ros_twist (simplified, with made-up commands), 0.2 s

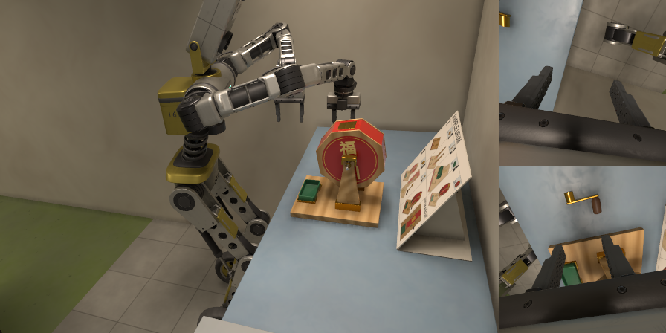R 507 43 197, -1 -2 -100, 98 -19 0, 50. L 309 130 198, -2 0 -100, -99 11 2, 78. Base. Camera 425 -1307 808, -18 85 -49, 98 14 -11

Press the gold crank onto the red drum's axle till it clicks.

right_twist: {linear: {x: -0.032, y: 0.104, z: -0.205}, angular: {x: 0.45, y: -0.09, z: 0.01}}
right_gripper: {position: 0.050}
left_twist: {linear: {x: 0.000, y: 0.000, z: 0.000}, angular: {x: 0.00, y: 0.00, z: 0.00}}
left_gripper: {position: 0.078}
cmd_vel: {linear: {x: 0.000, y: 0.000}, angular: {z: 0.00}}
